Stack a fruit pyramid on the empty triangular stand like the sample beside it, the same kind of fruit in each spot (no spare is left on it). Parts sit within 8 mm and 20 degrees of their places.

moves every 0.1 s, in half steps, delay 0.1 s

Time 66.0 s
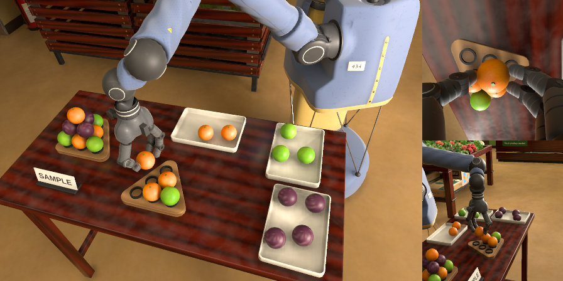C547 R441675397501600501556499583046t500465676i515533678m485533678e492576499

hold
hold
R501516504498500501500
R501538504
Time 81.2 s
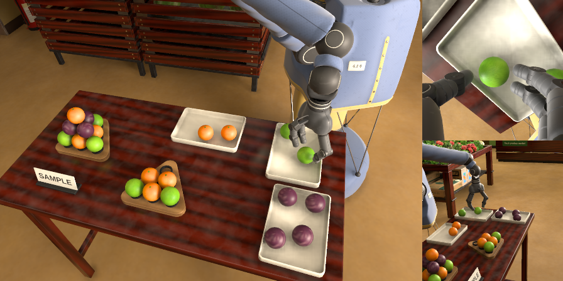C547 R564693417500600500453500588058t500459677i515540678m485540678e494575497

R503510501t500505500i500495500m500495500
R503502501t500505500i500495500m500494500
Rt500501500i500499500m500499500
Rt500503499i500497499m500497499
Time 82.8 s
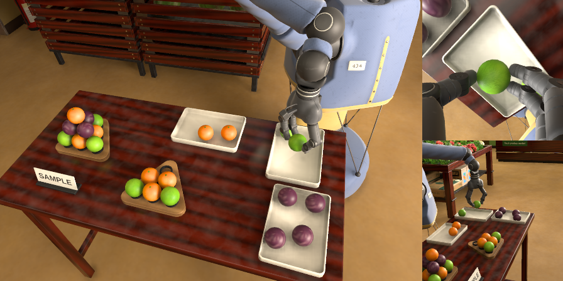C547 R553680416501600500452501587046t500465676i515534678m485534678e492574507

R395484491501488502500
R394490493499486503500
R395492493499482504500e499492532
R395490493499480504500e520474531
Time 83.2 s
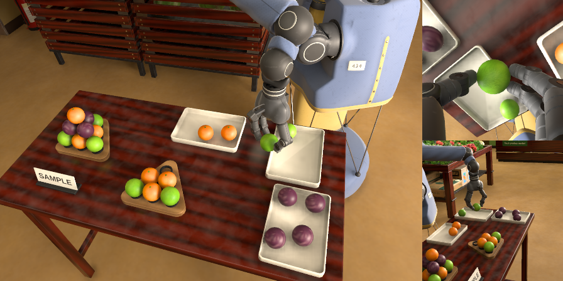C547 R531677414502600500444501583046t500465676i515534678m485534678e486577515

R395488491499480504500e517478524
R391490492499480504500
R391492492499478503500
R391492492499478503500
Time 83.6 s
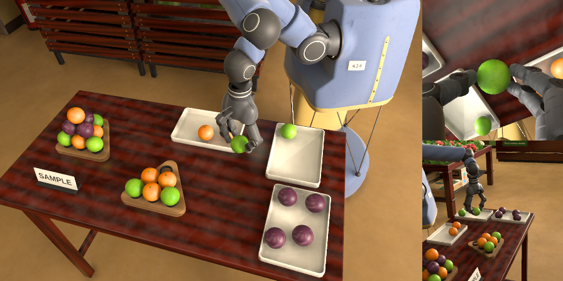C547 R508676412501600500432501573046t500465676i515534678m485534678e489573521

R394492493499478504500
R394490493499478504500
R394490493501478504500
R394492493501480504500
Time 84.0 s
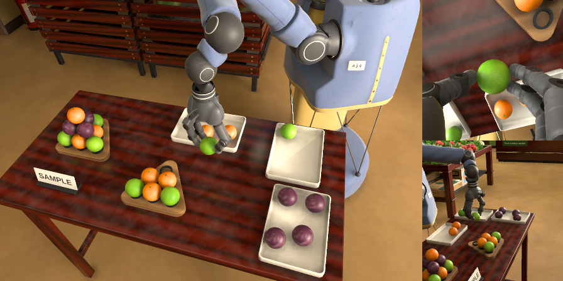C547 R486674410501600500421501561046t500465676i515534678m485534678e489572522

R393492492499484503500
R395494493499486503500
R402498495499488503500
R422504496499492504500
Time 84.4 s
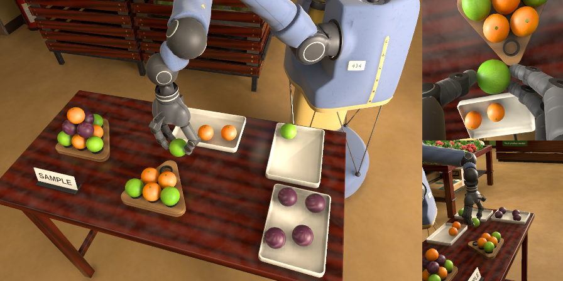C547 R463673408501600500414501551046t500465676i515534678m485534678e491572518

R446510498501494504500
R472508499
R492500501499500503500
R501496502
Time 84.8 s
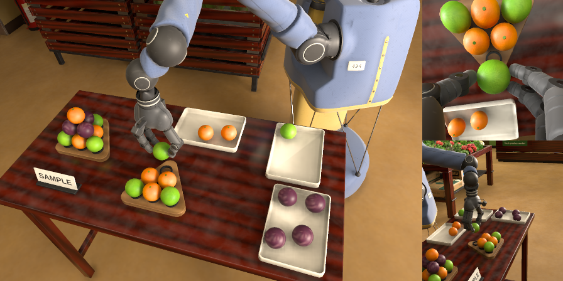C547 R453675407501600501412500548046t500465676i515534678m485534678e491572513

hold
R501500502
R501520502
R503540503
